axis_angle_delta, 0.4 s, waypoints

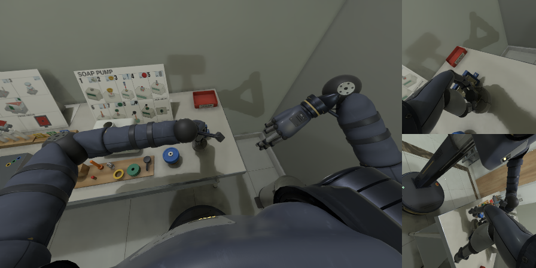R 313 -340 1004, 31 14 -94, -41 91 0, 96, tips 15 -12 123, 24 105 124, 6 106 125, -10 40 66, -21 39 60. L 439 -103 904, 0 0 -100, -87 48 0, 24, tips 15 -27 124, 24 -66 125, 6 -65 125, -10 -42 56, -22 -41 51. Base. Head -16 55. Camera 119 -19 1415, 55 -16 -82, -27 -96 0

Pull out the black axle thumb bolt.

right position: 0.0 0.0 0.0; rotation: 0.00 0.93 -0.36 0.5; thumb: 0.0 0.0 0.0; index: -0.1 0.0 0.0; ring: 0.0 0.0 -0.1; little: 0.0 0.0 0.0
left position: 0.0 -0.1 0.1; rotation: 0.01 0.00 1.00 50.9; gripper: 0.9; thumb: 0.3 -1.7 -0.4; index: -0.1 0.9 -0.2; middle: 0.0 0.7 -0.3; ring: 0.0 -0.1 0.0; little: 0.1 0.2 0.1
base: 0.0 0.0 0.0
head: 0.6 -0.4
